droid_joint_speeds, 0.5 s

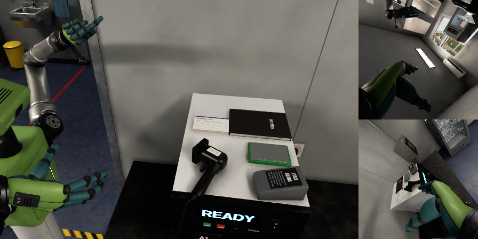R joints 107 62 -34 102 104 -90 115, 414 -245 1540, 24 95 -21, 88 -31 -37, 96, tips 15 -12 123, 21 106 124, 4 106 125, -13 107 122, -28 104 102. L joints 44 127 13 122 132 -1 -89, 329 246 1665, 84 7 53, -8 100 -2, 96, tips 15 12 123, 21 -106 124, 4 -106 125, -13 -107 122, -28 -104 102. Camera 652 -642 1961, -5 80 -60, 100 6 0

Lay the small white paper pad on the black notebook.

[0.00, 0.00, 0.00, 0.00, 0.00, 0.00, 0.00, 0.00, 0.000, 0.000, 0.000, 0.000, 0.000, 0.000, 0.000, 0.000, 0.000, 0.000, 0.000, 0.000, 0.000, 0.000, 0.000, -0.26, -0.13, 0.29, -0.09, 0.03, -0.26, -0.02, 0.00, 0.000, 0.000, 0.000, 0.000, 0.000, 0.000, 0.000, 0.000, 0.000, 0.000, 0.000, 0.000, 0.000, 0.000, 0.000]
